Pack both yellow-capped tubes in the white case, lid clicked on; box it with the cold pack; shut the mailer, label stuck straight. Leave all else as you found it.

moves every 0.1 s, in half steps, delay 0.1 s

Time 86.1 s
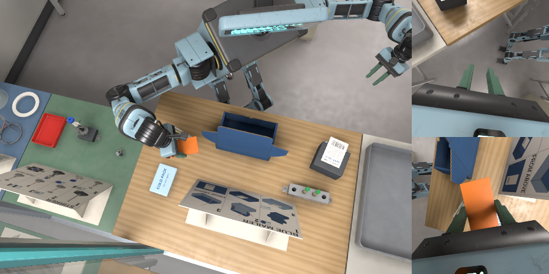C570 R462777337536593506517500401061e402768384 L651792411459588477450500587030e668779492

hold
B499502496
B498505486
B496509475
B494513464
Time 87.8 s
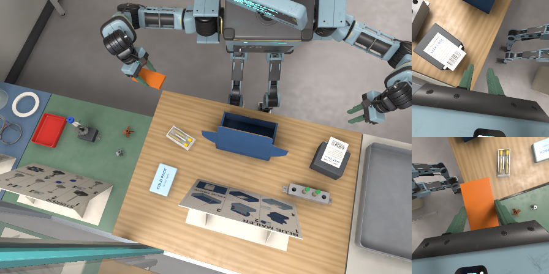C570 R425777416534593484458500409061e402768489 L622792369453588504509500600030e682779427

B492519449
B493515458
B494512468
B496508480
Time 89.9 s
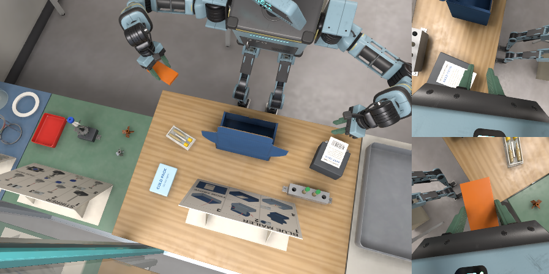C570 R438791424530593479441500419061e412769506 L608792360455588513528500596030e678779405

R549566418
R548562417e502516418
R551554411500498500500e507514411
R553548410
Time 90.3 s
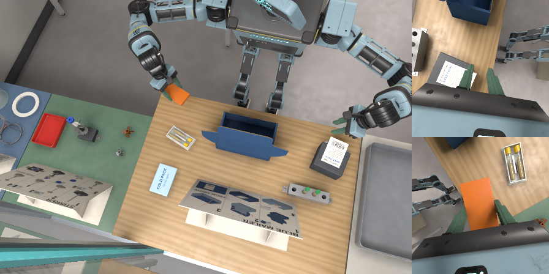C570 R448806406530593479441501419061e412773489 L608792360455588513528500596030e678779405

R548552414497498500500
R537560423497498500500
R520552442
R505540462
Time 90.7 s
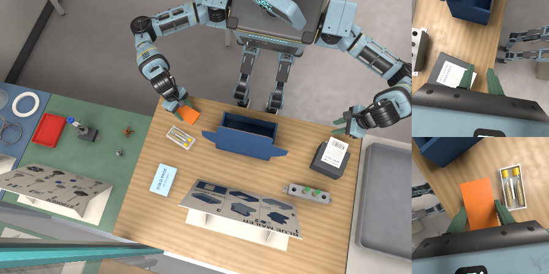C570 R458817387531593479443501418061e416778470 L608792360455588513528500596030e678779405

R499522483
hold
hold
hold
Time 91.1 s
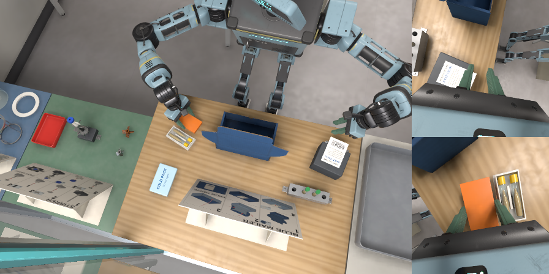C570 R459823382531593479443500418061e417780466 L608792360455588513528500596030e678779405

R488500479
R477500457
R473502442
R473502439
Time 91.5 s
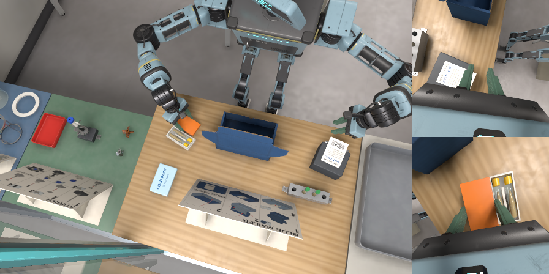C570 R457823378531593479443500418061e419780463 L608792360455588513528500596030e678779405

R477504447
R481506458
R488510476
R494516489
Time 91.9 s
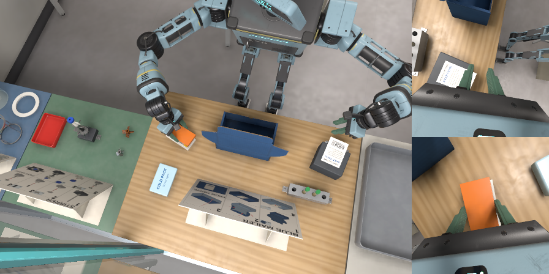C570 R452824367531593479443501418061e423781454 L608792360455588513528500596030e678779405

R497518497
R500518500
R501516502
R501522502
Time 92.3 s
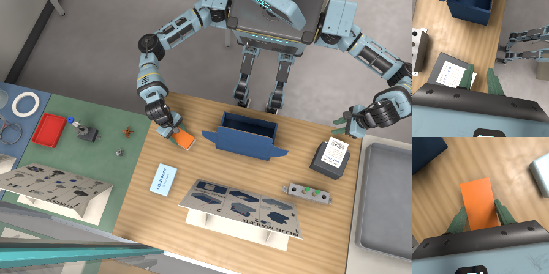C570 R451827365531593479443500418061e424782453 L608792360455588513528500596030e678779405

R500528500
R497520500
R498520501
hold
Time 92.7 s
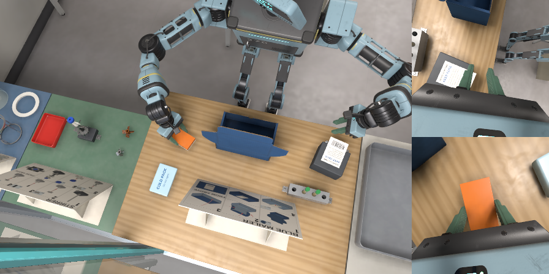C570 R451829365531593478443500418061e424783453 L608792361455588513528500596030e678779405

hold
hold
R498502501
R500484500
R503458503e497474497
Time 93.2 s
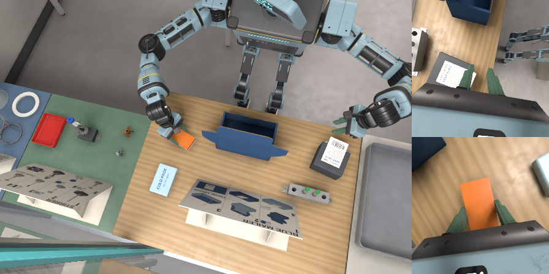C570 R451829365531593479443500418061e424783453 L608792360455588513528500596030e678779405

R514432507500496500500
R539422522500492500500
R565420535500490500500
R587430540500490500500
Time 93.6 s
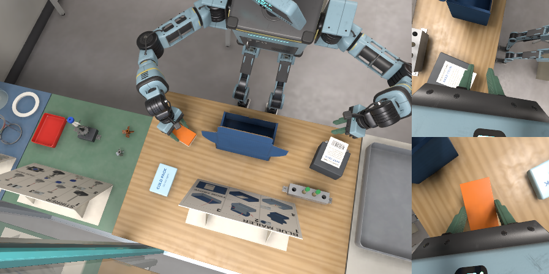C570 R455817368531593480445500416061e423778453 L608792360455588513528500596030e678779405

R603446540502488499500
R612462529502490499500
R616470516500492500500
R620480498500492500500
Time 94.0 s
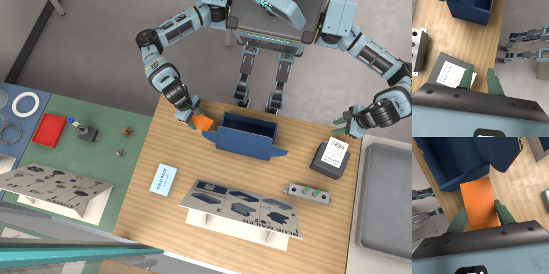C570 R476804375532593482452500413061e424773451 L608792360455588513528500596030e678779405

R620486482502492499500e553484433
R620492469502488499500e567486424
R616494462500486500500e577490424
R612500460500484500500e584496429
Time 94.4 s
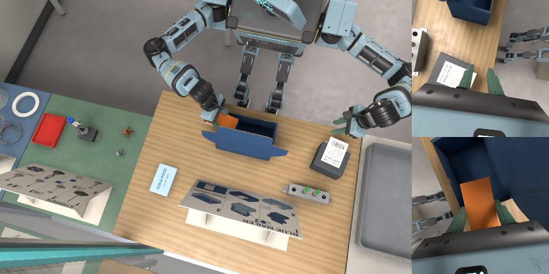C570 R502801372534593485458501409061e436770436 L608792360455588513528500596030e678779405

R603502462497482500500e581494441
R575518475499482498500e561504460
R544524484499486498500
R518520493
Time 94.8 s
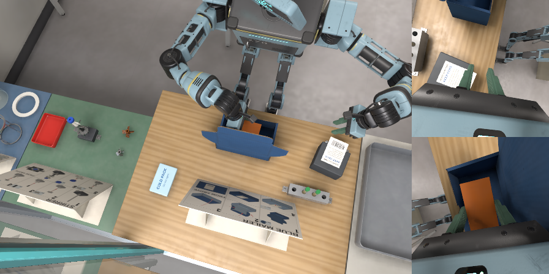C570 R524802364535593490470501405061e453770424 L608792360455588513528500596030e678779405

hold
hold
hold
hold
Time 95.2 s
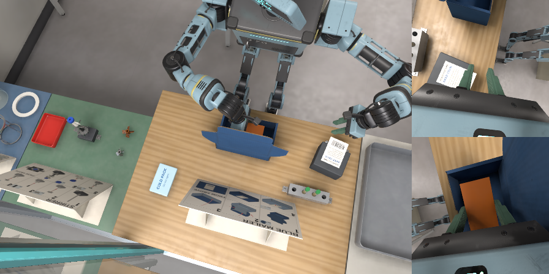C570 R526805363536593490473500404061e454771422 L608792360455588513528500596030e678779405

R500520500
R500542500
R500558500
R500564500
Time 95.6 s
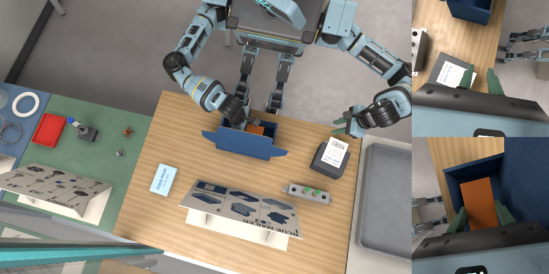C570 R526810363536593490473501404061e454774423 L608792360455588513528500596030e678779405

R501564502
R500556500
R500542500
R498526501
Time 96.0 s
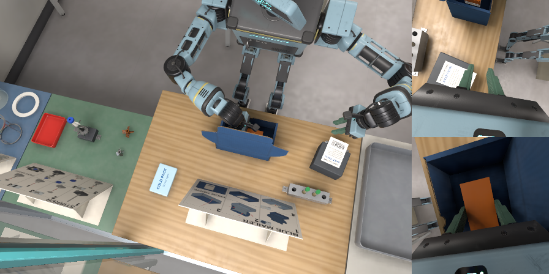C570 R526823363536593490473500404061e454781423 L608792360455588513528500596030e678779405

R498518501
R500514500500500500513
R500508500
hold
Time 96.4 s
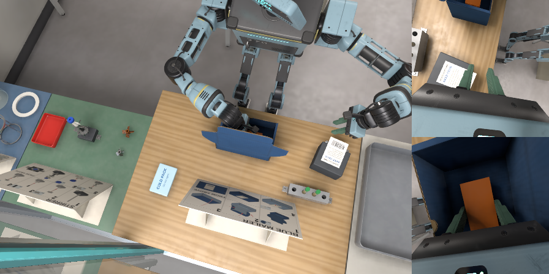C570 R526828363536593490473500404065e454783424 L608792360455588513528500596030e678779405

hold
hold
hold
R500472500
R499440498500500500534
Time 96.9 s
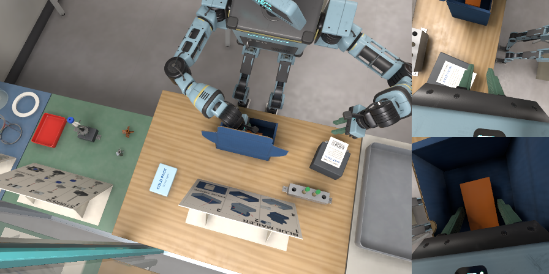C570 R526828363536593491473501404074e454784424 L608792360455588513528500596030e678779405

R499414498500502500500
R491406505500508500500
R461418522496524493500
R427446537496542485500
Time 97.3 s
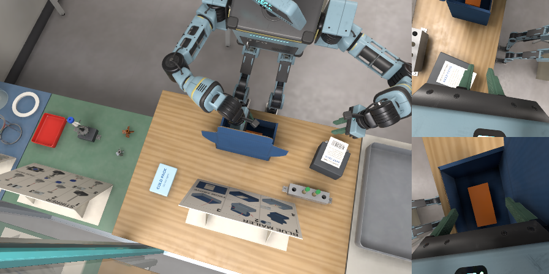C570 R525809364536593488468500405108e453775423 L608792360455588513528500596030e678779405

R401472543497548484500
R390490539499548486500e403504593
R385504527499548486500e415506595
R385514514500548487500
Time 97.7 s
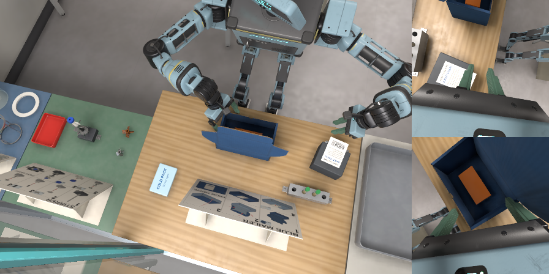C570 R503804372539588471437503423108e433774440 L608792360455588513528500596030e678779405

R383522493502548490500
R385528470504548492500
R392532447502546496500
R399530430502544499500
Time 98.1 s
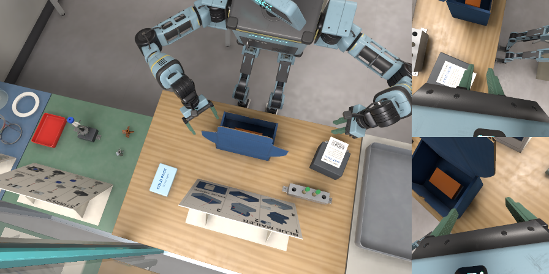C570 R477809369532585459413509451108e421778456 L608792360455588513528500596030e678779405

R409526417501542502500
R414520408498540504500e522496461
R419516401497540505500
R422512396495540507500
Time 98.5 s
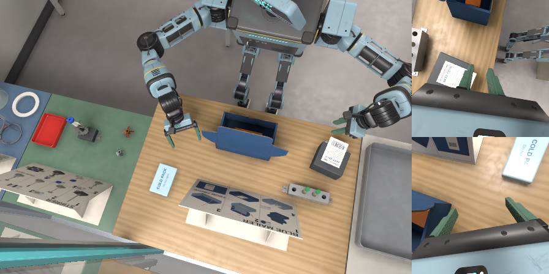C570 R457814352517585451402508480108e424779453 L608792360455588513528500596030e678779405

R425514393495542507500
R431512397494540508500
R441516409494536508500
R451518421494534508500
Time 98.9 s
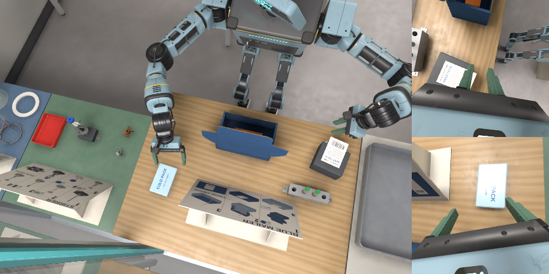C570 R440817330499584446401504510108e434778438 L608792360455588513528500596030e678779405

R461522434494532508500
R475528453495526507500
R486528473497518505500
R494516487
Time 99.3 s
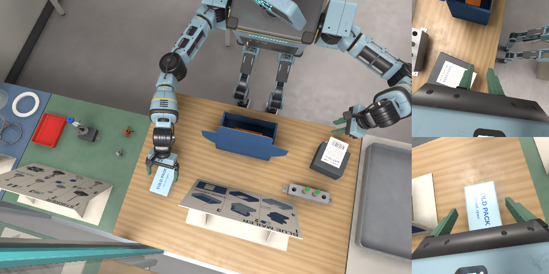C570 R433823318483582445405501531108e449779426 L608792360455588513528500596030e678779405

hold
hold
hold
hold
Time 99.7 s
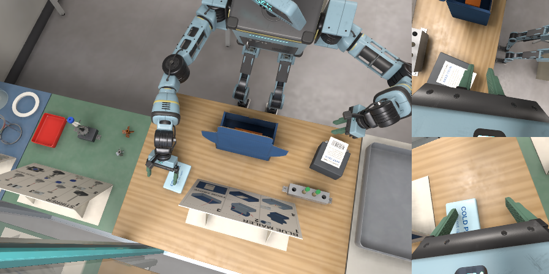C570 R432824317482581445405501532108e452779424 L608792360455588513528500596030e678779405

hold
hold
R519500508504502499500
R544502516510502497500
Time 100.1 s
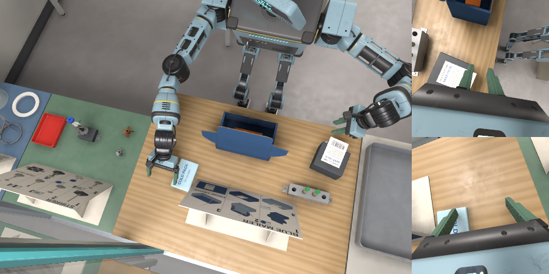C570 R433824317481582445405500533108e452779424 L608792360455588513528500596030e678779405

R563502520516502494500
R573502523521504493500
R562502519516502494500
R543502514512502495500
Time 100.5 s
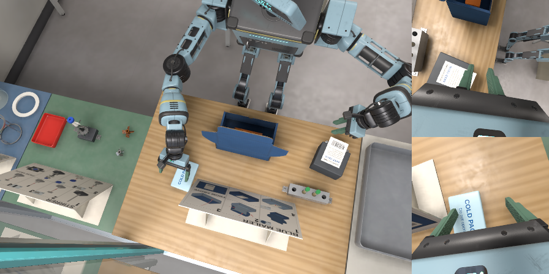C570 R447824322484588456406500535108e453778423 L608792360455588513528500596030e678779405

R520500509
hold
R500500500
hold
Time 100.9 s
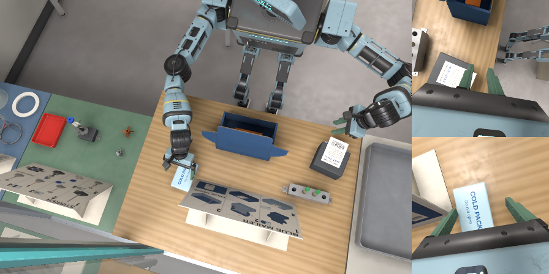C570 R450824323485590459407500536108e455778423 L608792360455588513528500596030e678779405

hold
hold
R515502503
R529504504
R527512504
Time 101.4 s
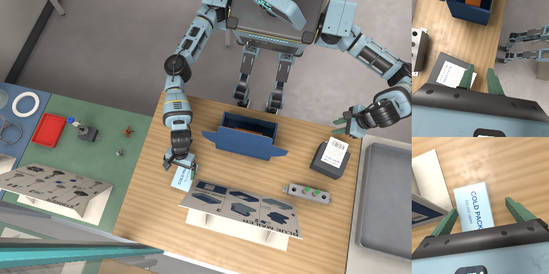C570 R452824323485590459407500536108e455778423 L608792360455588513528500596030e678779405

R517520504
R508526504
R501524502
R500518500
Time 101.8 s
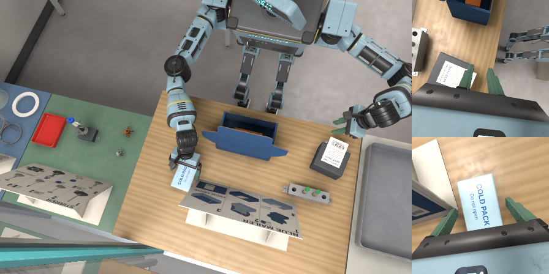C570 R456828324485590459407500536108e454780423 L608792360455588513528500596030e678779405

R499516498504500502460
R499514498504500502460
R497512500503500503460
R496504501501502502460
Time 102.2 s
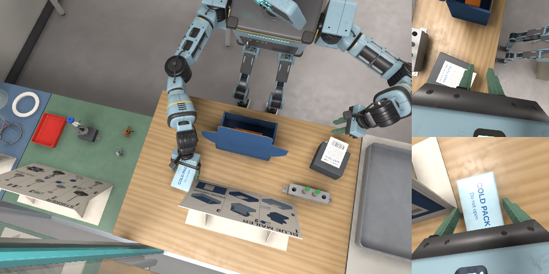C570 R456830324486590459406501535089e455780423 L608792360455588513528500596030e678779405

R498502501501500502490
R498502501501500502490
R499502498501500502490
hold
hold
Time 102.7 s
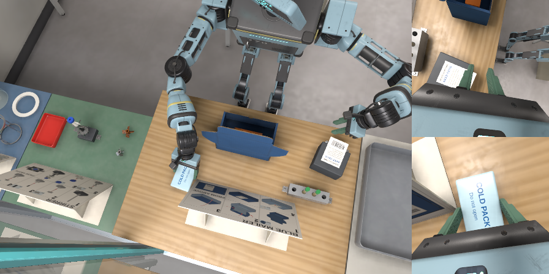C570 R456830324485590459406501535084e455781423 L608792360455588513528500596030e678779405

R498502501
hold
hold
R498478504501496502500
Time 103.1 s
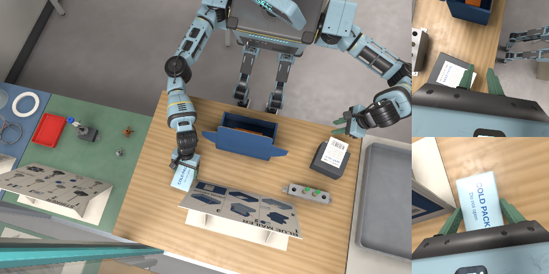C570 R456830324485590459406501535084e455781423 L608792360455588513528500596030e678779405

R496452514501488502500
R492438538500474500500
R487444570500462500500
R486454597499454498500
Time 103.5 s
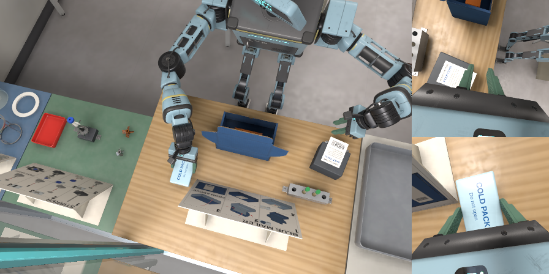C570 R455821330490590458402499522084e448777427 L608792360455588513528500596030e678779405

R491468611499450498500e401490597
R501476618502448499500
R515476619502450499500
R533476615502450499500
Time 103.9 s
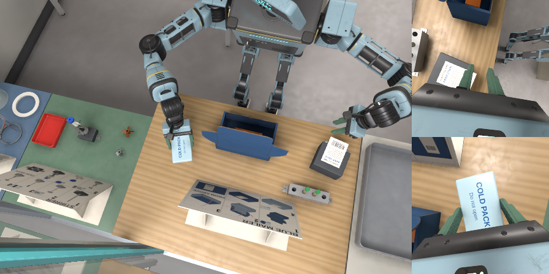C570 R454814354506590457401499485084e427776447 L608792360455588513528500596030e678779405

R549472610500450500500
R570468595499450498500
R590468578500450497500
R607472552502450499500
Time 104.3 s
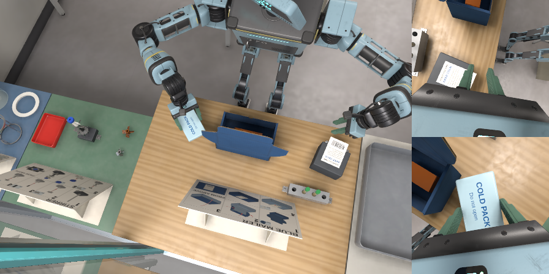C570 R466808376521590461413499450084e418775462 L608792360455588513528500596030e678779405

R617476526500452500500e522488454
R621480499500454500500
R619484478502458499500
R616492462502462499500
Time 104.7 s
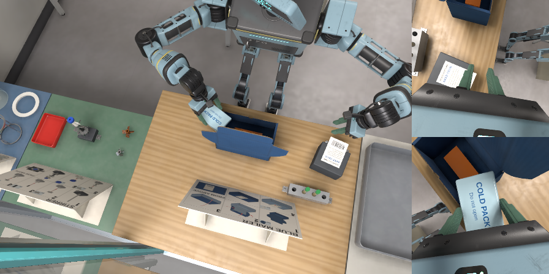C570 R492804379533590472436500423084e423773453 L608792360455588513528500596030e678779405

R611496453499464498500
R604504451499464498500
R596512450497466500500
R572518459497472500500
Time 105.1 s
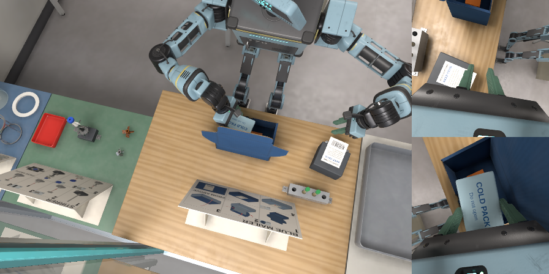C570 R515804369540590483460501408084e439774433 L608792360455588513528500596030e678779405

R544522472499478498500
R519516485499488498500
hold
hold
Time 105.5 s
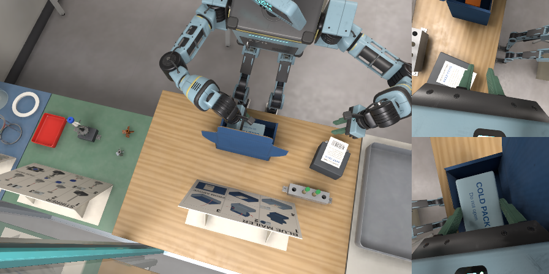C570 R524808363542590488473500404084e450776425 L608792360455588513528500596030e678779405

hold
R498520501e495504504
R498540501
R498552501
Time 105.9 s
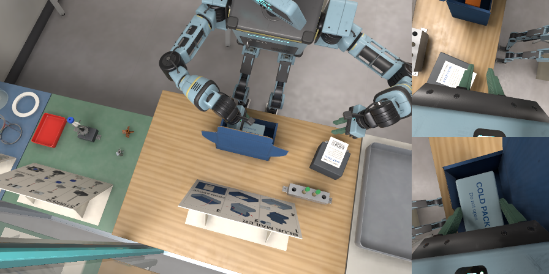C570 R524811364542590488473500404084e450776425 L608792360455588513528500596030e678779405

R498552501
R498540501
R500526500
R500518500
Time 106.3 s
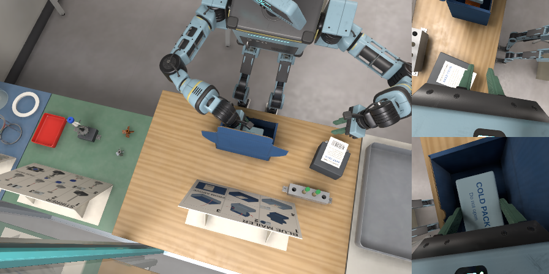C570 R524821364542590488473500404084e449782427 L608792360455588513528500596030e678779405

R500514500500500500513
R500508500
hold
hold
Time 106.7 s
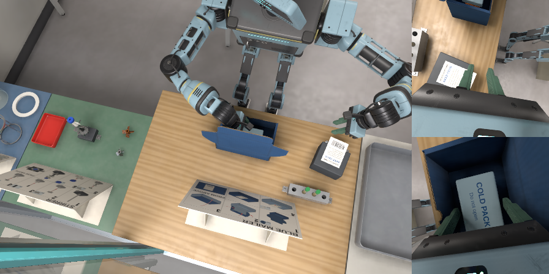C570 R524823364542590488473500404097e449783427 L608792360455588513528500596030e678779405

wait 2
R500476500 L488484492500500500504
R498450501500500500460 L475470482498498501500
R490426503497500500460 L451476463
R476418512494502502460 L430490446498498501500
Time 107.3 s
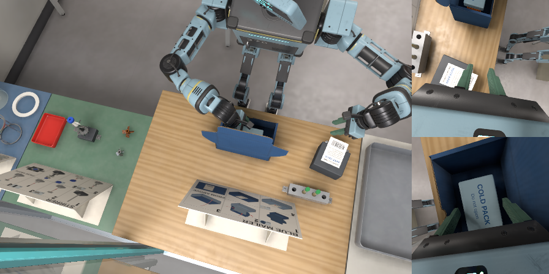C570 R524818364542590488473500404089e449781426 L605788358454588513527501596034e675778402

R448430525489504506460 L416498439
R422452538486502509500 L415498438
R406466543488502507500 L421490433
R401470543489504506500e431482570 L426482429
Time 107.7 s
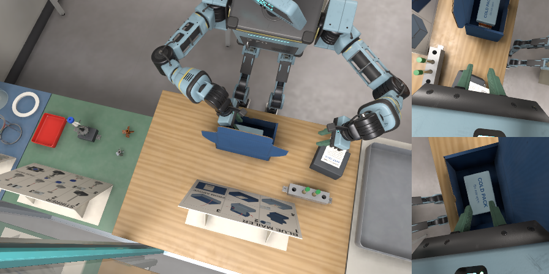C570 R513803369538590480471491405034e440774433 L589787346454588512527501596034e659778389

R401470537494504505500e438482572 L428486435500500500500
R400468530500502503500 L430492446502500499500
R401464512506502501500 L442500467
R401462493509502498500 L459508487
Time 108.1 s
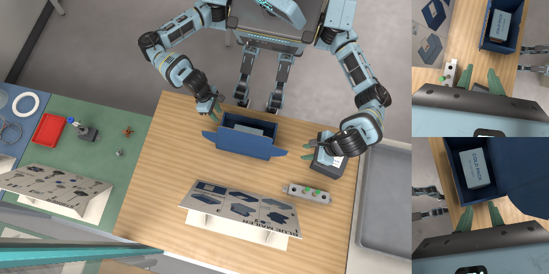C570 R491796377534591475469485406034e426770448 L573784332454588513527500596034e639773380

R412460469512500495500 L479506497
R423460447511496494500
R441468432508494491500
R460476426507494489500
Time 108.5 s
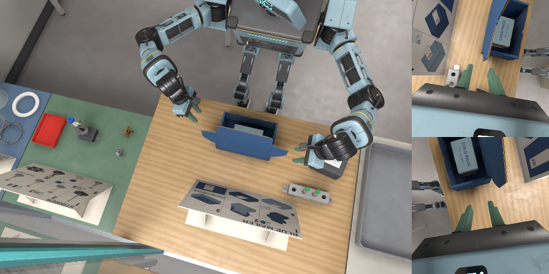C570 R471787372538591482469494405034e426767449 L567785331455588513527500596034e634772379

R489490439506496492500
R514500457503498495500
R518506478
hold
